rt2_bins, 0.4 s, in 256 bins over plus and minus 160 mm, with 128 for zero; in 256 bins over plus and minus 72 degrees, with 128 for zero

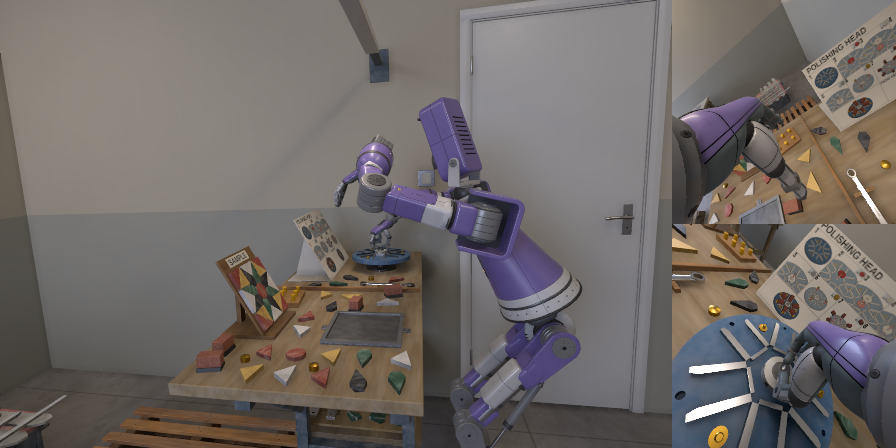R 429 -444 89, -1 0 -100, 93 36 -1, 6, tips 18 31 106, 18 61 108, 6 43 68, -10 41 61. L 478 -79 343, 0 0 -100, -100 0 0, 96, tips 15 12 123, 21 -106 124, 4 -106 125, -13 -107 122. Base. Camera 228 1347 480, 22 -96 -15, -98 -21 -5

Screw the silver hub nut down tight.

0 126 128 127 128 128 66 255 128 128 128 128 128 128 128 128 125 128 129 125 128 128 128 128 128 128 0 128 128 128 128 128 128 128 128 128 128 128 128 128 128 128
